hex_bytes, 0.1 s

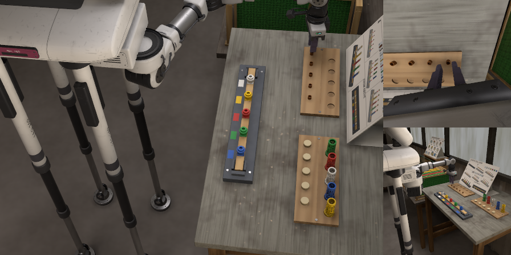R 319 1413 1465, -1 100 0, -4 0 100, 24. Base. Camera 2352, -6 78 62, 100 7 0

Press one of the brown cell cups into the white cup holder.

7F7806814800800800C84800800800
